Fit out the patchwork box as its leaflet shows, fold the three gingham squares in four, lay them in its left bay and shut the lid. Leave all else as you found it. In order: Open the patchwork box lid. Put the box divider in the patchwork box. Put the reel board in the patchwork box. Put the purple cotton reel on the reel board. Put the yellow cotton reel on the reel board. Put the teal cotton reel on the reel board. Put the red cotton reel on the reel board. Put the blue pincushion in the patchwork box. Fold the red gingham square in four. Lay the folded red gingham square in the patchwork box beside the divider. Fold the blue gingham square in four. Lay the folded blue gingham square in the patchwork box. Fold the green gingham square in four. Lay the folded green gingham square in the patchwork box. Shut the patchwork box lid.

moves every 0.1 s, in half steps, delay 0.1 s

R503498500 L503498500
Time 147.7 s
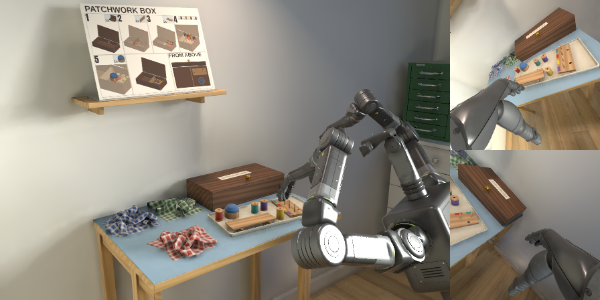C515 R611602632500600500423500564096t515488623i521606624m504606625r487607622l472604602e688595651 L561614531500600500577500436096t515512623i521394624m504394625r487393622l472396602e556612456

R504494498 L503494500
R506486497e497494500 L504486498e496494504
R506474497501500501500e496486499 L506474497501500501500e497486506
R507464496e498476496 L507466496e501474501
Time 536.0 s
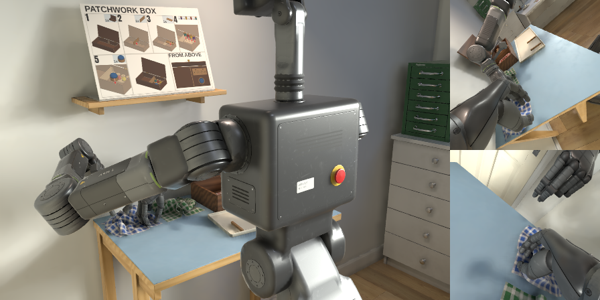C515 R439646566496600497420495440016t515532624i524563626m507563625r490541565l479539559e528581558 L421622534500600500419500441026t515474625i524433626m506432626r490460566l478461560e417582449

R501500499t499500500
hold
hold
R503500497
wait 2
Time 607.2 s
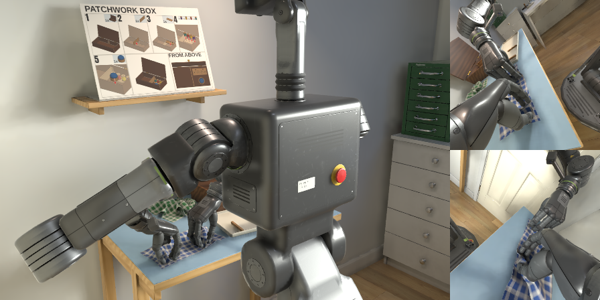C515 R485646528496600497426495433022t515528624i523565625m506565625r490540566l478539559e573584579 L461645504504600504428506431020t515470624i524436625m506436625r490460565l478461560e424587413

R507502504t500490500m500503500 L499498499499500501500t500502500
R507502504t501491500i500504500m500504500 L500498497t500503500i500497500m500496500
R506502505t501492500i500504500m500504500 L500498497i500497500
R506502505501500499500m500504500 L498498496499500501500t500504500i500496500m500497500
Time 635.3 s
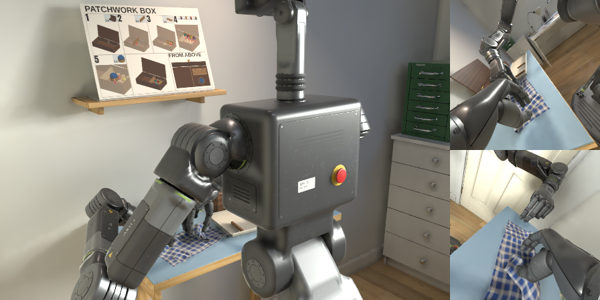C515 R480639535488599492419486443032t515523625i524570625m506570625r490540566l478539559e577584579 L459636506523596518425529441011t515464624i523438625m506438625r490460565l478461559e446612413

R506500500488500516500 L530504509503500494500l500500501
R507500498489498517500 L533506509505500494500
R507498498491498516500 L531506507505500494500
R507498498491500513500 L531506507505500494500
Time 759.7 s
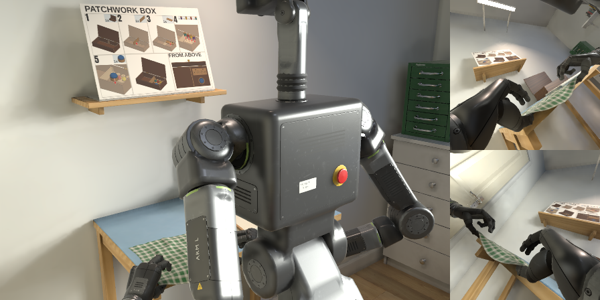C515 R505645507411545509455411505026t515526624i524567625m506567625r490540566l479539560e630616504 L462646479522546586489589456025t515473624i524434625m506433625r490460566l479461559e500613388

R503506503t500503500i500495500m500495500 L499504499t500496500i500505500m500505500
R503506503t500503500i500495500m500495500 L499504499t500496500i500505500m500505500
R504506501i500495500m500495500 L499506499t500496500i500505500m500505500
R503506500t500503500i500495500m500495500 L499506499t500496500i500505500m500505500
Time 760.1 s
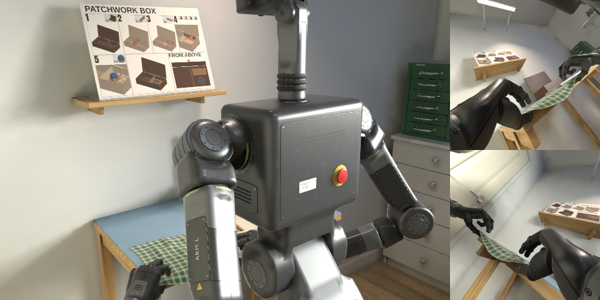C515 R506647507411545509455411505016t515530624i524561625m506561625r490540566l479539560e630616504 L461647479521546586489589456014t515468624i524439625m506439625r490459566l479461559e499613388

R503506500t500504500i500495500m500495500 L499506499t500496500i500505500m500505500
Ri500494500m500495500 Lt500496500i500505500m500505500
Rt500504500i500494500m500495500 Lt500496500i500506500m500505500
Rt500504500i500494500m500495500 Lt500496500i500506500m500505500
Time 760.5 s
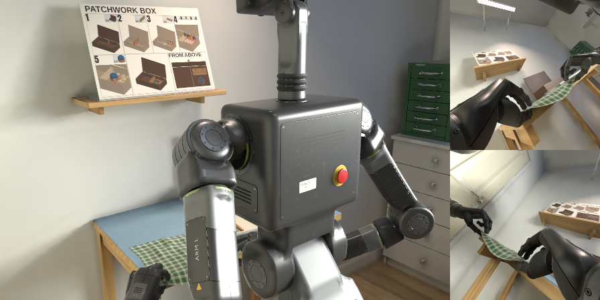C515 R506648507411545509455411505006t515534624i524555626m506555625r490540566l479539560e630616504 L461648478522546586489589456003t515464624i524445626m506445625r490459566l479461559e499613388

Rt499504500i500494499m500495500 Lt500495500i500506499m500505500
Rt499504500i500494498m500495500 Lt500495500i500506499m500505500
Rt500504500m500495500 Lt500493500m500505500
Rt500505500 Lt500491499
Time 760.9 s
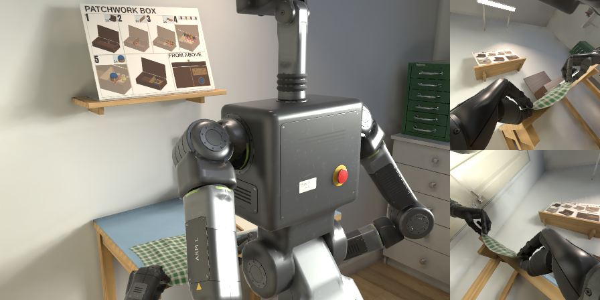C515 R506648507411545509455411505000t515537624i524549625m506550626r490540566l479539560e630616504 L461648478522546586489589456000t515462625i525450626m507449626r490459566l479461559e499613388

Rt500507500 Lt501490497i498504499m499505498
Rt500505499i499501500 Lt502483494i497506498m499509495r500500497l500499498
Rt501512496i498497499m499493496r500500498l500500499 Lt502477491i496509496m498512493l500500497
Rt502518493i497493497m498490494r500500497l500500497 Lr500500497
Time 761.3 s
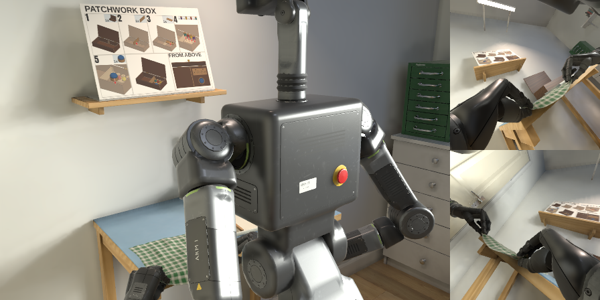C515 R506648507411545509455411505000t515538626i525549625m507550627r490540566l479539560e630616504 L461648478522546586489589456000t514461626i524452625m507450627r490459565l479460558e499613388

Rt502521492i497491497m498489494 Lr500500497l501500498
R500498503m499489494r500500497l501500497 L499498501499500499500r500500497l501499498
R500494503497500497500r500500497l501501497 L499496501497500497500r500500497l501499498
R499490504494500495500r500500497 L499490504496500496500r500500497l500500498
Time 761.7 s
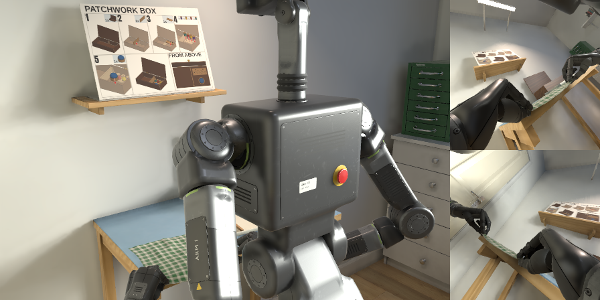C515 R506648507411546509455411505000t514539625i524548625m504548626r490540563l479539556e630616504 L461647478522546586489589455000t512461625i523455624m502451626r490460561l479460555e499613388

R499484504491500495500r500500497l500500498 L500482506491500495500l500500498
R499478504490500493500r500500497l500500498 L500476506488500492500r500499497l500500498
R499476507487500491500l500500498 L497474506487500491500l500499498
R497476509487500491500r500501498l500501498 L496474507488500492500
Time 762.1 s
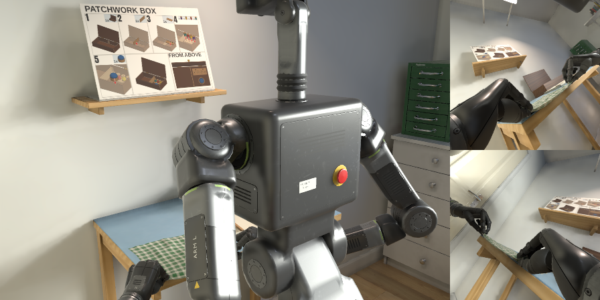C515 R506645507413549507451413510000t514539625i525547625m505548626r490540560l479539554e631615504 L461645479524550583492587451000t512461625i523455624m502451626r491459559l479460553e498611385

R496474510488500492500r500501498 L496474510488500492500r499499499e495486485
R495474509488500492500l500501499 L495474511488500492500r499499499l500499499
R495476511488500492500r499501499l500501499 L495476511488500492500
R493476513487500493500 L495476511488500492500r500499499
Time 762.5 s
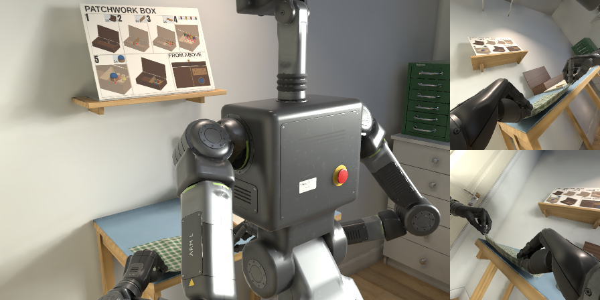C515 R506640509417556501445419518000t514539625i525548625m505548626r490541557l479541552e633614503 L460639480528556578498582442000t512461625i523455624m502452626r490458557l478459551e496608382

R493476513488500492500r500501499l500501499 L493476513488498492500
R492478514488500492500r500502499 L493476516488498492500
R492478514488500492500 L493478516488500492500
R492480514488500492500 L493480516488500492500
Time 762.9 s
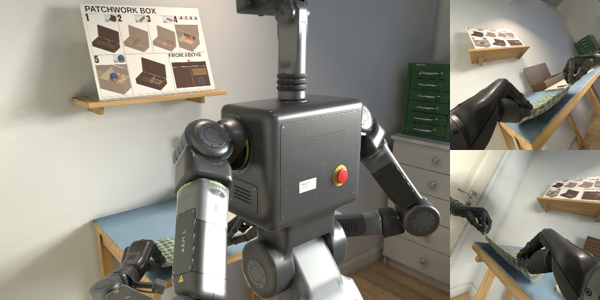C515 R504636511420560497441423524000t514539625i525548625m505548626r490542556l478542551e633614503 L459635482530560574503577436000t512461625i523455624m502452626r490457556l478458551e491604378

R492480514490500493500 L492482514490500493500
R493486513491500495500 L493486513494500495500
R496490510 L496490510496500496500
R497494506497500497500 L497494506
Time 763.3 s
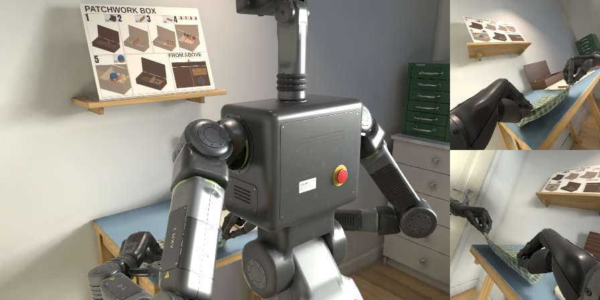C515 R503632513424564492437429530000t514539625i525548625m505548626r490543556l478542551e632615503 L458631485534563570507572431000t512461625i523455624m502452626r490457556l478458551e485602376

hold
hold
hold
R500500503 L499498504499500499500
R499498504497500500500 L497496506497500497500
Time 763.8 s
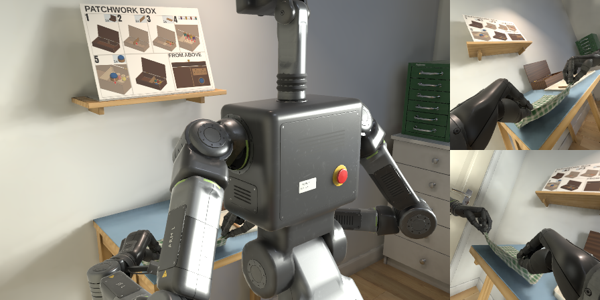C515 R503631513424565491436429530000t514539625i525548625m505548626r490543556l478542551e631615502 L458631485534564569507572431000t512461625i523455624m502452626r490457556l478458551e484601376

R497494509496500499500 L497492509494500497500
R495490511496500496500 L496490510494500497500
R492488514493500493500 L493488513493500496500
R492486517490500493500 L489486517491500495500
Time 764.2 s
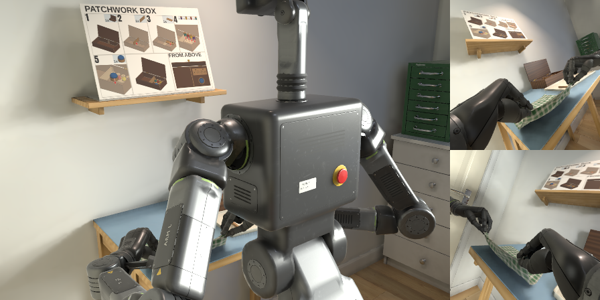C515 R502631514425565490435431532000t514539625i525548625m505548626r490543556l478542551e630616503 L457630486535565567508569429000t512461625i523455624m502452626r490457556l478458551e481600376

R489484520490500493500 L488484522488500492500
R487484523488500492500 L487484523487500491500e452484502
R484484526487500491500 L485484525487500491500
R487486526485500489500 L484484526487500491500
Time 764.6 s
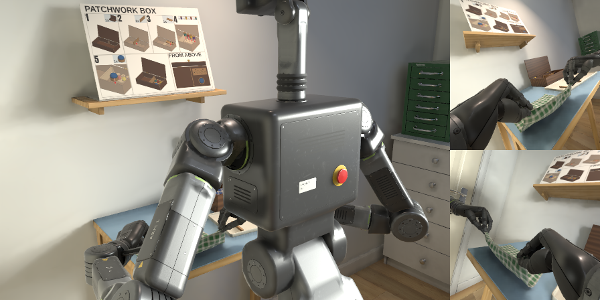C515 R500628518429569485431437537000t514539625i525548625m505548626r490543556l478542551e626619504 L455627490539568562512563423000t512461625i523455624m502452626r490457556l478458551e471597376

R485486527485500489500e468518505 L484486529487498491500
R484488529487500491500e466518510 L484488529487498491500
R483492527487500491500e467518518 L484492529487500491500
R484494529487500491500 L483494530487500491500
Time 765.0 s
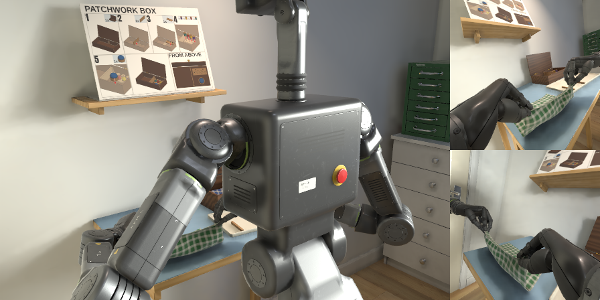C515 R497625523434572478427447543000t514539625i525548625m505548626r490543556l478542551e619622506 L452624495544571556517554418000t512460625i523455624m502452626r490457556l478458551e458592378

R484494529484500491500 L483494530485500489500
R484494529484502491500 L484494529484500491500
R484498529487500491500 L484496529486500492500
R483500530487500491500 L483500530487500491500
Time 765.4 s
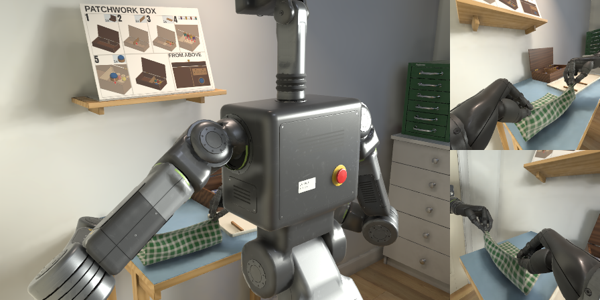C515 R493624528440574470424457548000t514539625i525548625m505548626r490543556l478542551e612626512 L448623500550572548520544412000t512460625i523455624m502452626r490457556l478458551e444585383

R483502530487500491500 L483502530487500491500
R484504529487500491500 L483504530487500491500
R484504529487500491500 L484504529486498492500
R485506530485500489500 L484506529486498492500
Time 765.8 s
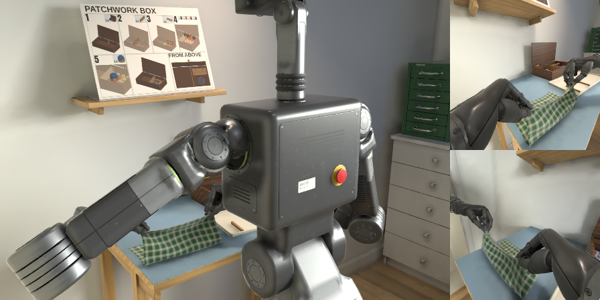C515 R490625533444575464421466551000t514539625i525548625m505548626r490543556l478542551e605627519 L445624505554573542522535409000t512460625i523455624m502452626r490457556l478458551e434580390

R484508529485500489500 L484508529486500492500
R485510527487500491500 L484510529485500489500
R484512526487500491500 L484512529485500489500
R487514526487500491500 L485514527487500491500
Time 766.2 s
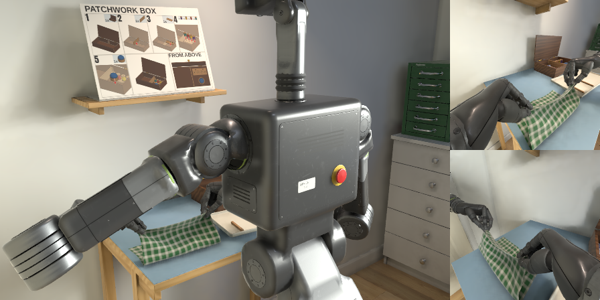C515 R486627539451575455419479554000t514539625i525548625m505548626r490543556l478542551e599627525 L441626511560573533525522406000t512460625i523454624m502452626r490457556l478458551e428581398

R485516525487500491500 L487516526487500491500
R488518524485500489500 L487518523486500492500
R489518523485500489500 L488518522486500492500e488510536
R491518522487502491500 L489518520487500491500e481496535
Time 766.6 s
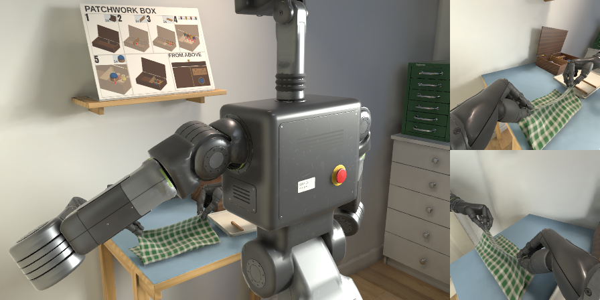C515 R483630543456573448417490556000t514540625i525548625m505548626r490543556l478542551e593627530 L438629516565571526526511404000t512460625i523454624m502452626r490457556l478458551e426586406

R492518517488502492500 L491516519488498492500e478486532
R492516514490500493500 L492516514490498493500e480484528
R495512511491500495500 L495512511491500495500e485486525
R497508509494500495500 L496510507493500496500e489490517
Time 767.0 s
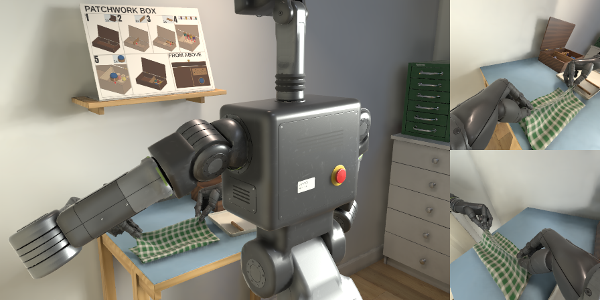C515 R481634547461571441417501556000t514540625i525548625m505548626r490543556l478542551e589626534 L436633520570569520527501404000t512460625i523454624m502452626r490457556l478458551e422584413

R499506507497500497500 L497506506e493494513
R499504504499500499500 L500504503497500500500
hold
hold
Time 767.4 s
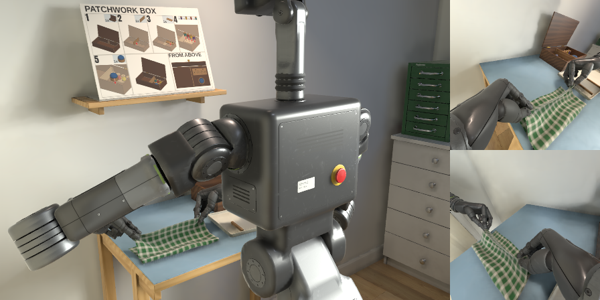C515 R481636548462570439417504556000t514540625i525548625m505548626r490543556l478542551e588626535 L435635521571568518527497404000t512460625i523454624m502452626r490457556l478458551e421583415

R503500500 L501498501
hold
hold
hold
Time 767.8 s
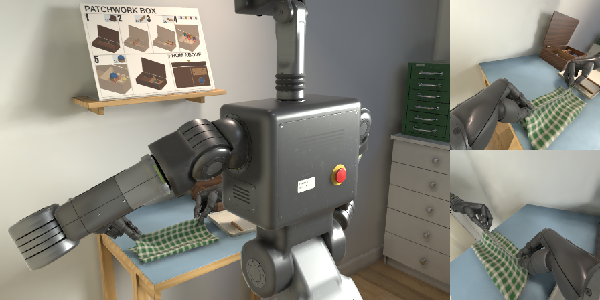C515 R481636548462570439418505556000t514540625i525548625m505548626r490543556l478542551e588626535 L435635521571568517527497404000t512460625i523454624m502452626r490457556l478458551e421583415

R503498500 L503498500499500499500
L504496501
hold
L503498500
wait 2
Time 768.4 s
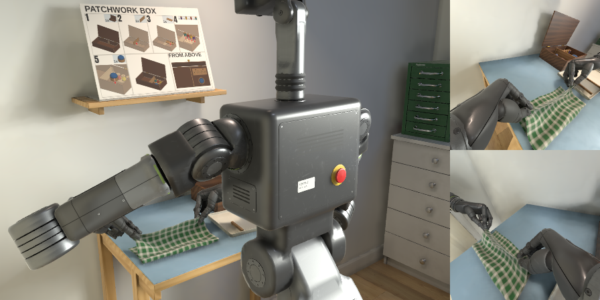C515 R481636548462570439418505556000t514540625i525548625m505548626r490543556l478542551e588626535 L435635521572568517527496404000t512460625i523454624m502452626r490457556l478458551e421582416

hold
R500500503497500500500 L500500503
R500504506496500499500 L499504504499500499500e496498507
R499508507494500497500 L499508507497500497500e495498511
R497512509494500495500 L497510509496500496500e496500516
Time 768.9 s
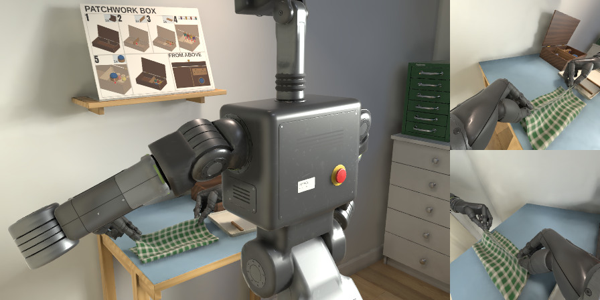C515 R481637548463569438418506556000t514540625i525548625m505548626r490543556l478542551e588626535 L435636521572567517527495404000t512460625i523454624m502452626r490457556l478458551e420582416

R496514510494500495500 L497512509494500497500e496502519
R497514509493500496500 L496512510494500497500e495500517
R499514507491500495500 L499514507494500497500
R499512507491500495500 L499512507494500497500
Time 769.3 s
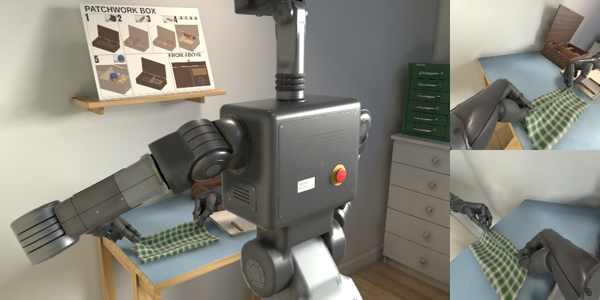C515 R480640550465567435418512556000t514540625i525548625m505548626r490543556l478542551e586625536 L434639523574566514526491404000t512460625i523454624m502452626r490457556l478458551e419583420

R500512506491500495500 L500514506493500496500
R502512504491500495500 L500514503494500495500e496500516
R500508503494500495500 L500512503
R500506503496500496500 L500506503499500499500
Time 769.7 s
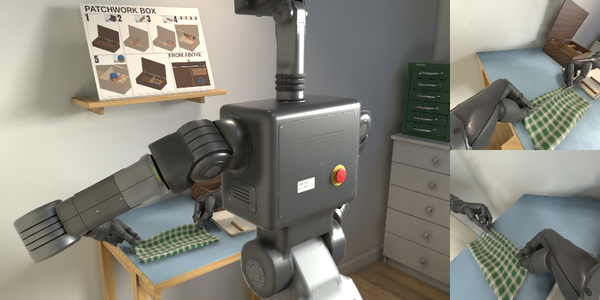C515 R480642551468565431418518555000t514540625i525548625m505548626r490543556l478542551e584625537 L434642524576564511526486404000t512460625i523454624m502452626r490457556l478458551e419584423

R501502501 L501502501497500500500
hold
hold
L503498500
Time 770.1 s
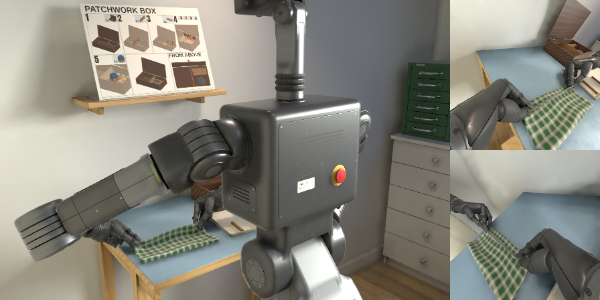C515 R480643551469564429419521554000t514540625i525548625m505548626r490543556l478542551e583625538 L434643524576564511526485405000t512460625i523454624m502452626r490457556l478458551e419584424

hold
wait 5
R503498500 L503496500
R503496500501500501500 L503494500
R504492498503500503500 L504492498503500503500
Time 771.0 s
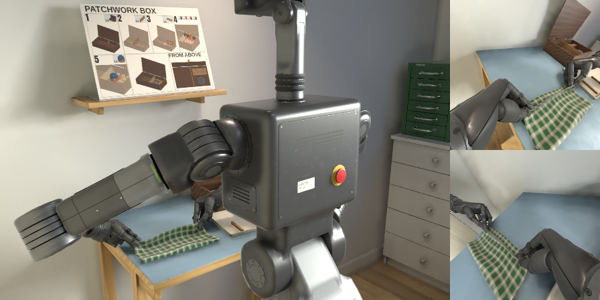C515 R480643551469564430419521554000t514540625i525548625m505548626r490543556l478542551e583625538 L434642524576564511526485405000t512460625i523454624m502452626r490457556l478458551e419583424

R506488497504500504500 L503488497506500503500
R505484494509500505500 L504484496506500503500
R505480494510500507500 L507480493506500503500
R508478491510500507500 L508476491507500507500
